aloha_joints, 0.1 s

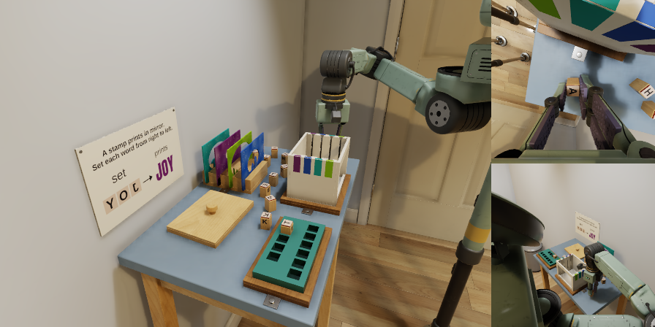R joints 37 101 -71 135 -69 95 -24, 493 172 50, 0 0 -100, 82 57 0, 19. Torso joints 552. Base. Camera 118 951 420, 60 -67 -44, -75 -66 -3
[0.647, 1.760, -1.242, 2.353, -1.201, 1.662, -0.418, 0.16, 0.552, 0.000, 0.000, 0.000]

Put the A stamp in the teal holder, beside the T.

[0.637, 1.809, -1.152, 2.299, -1.109, 1.709, -0.419, 0.12, 0.552, 0.000, 0.000, 0.000]
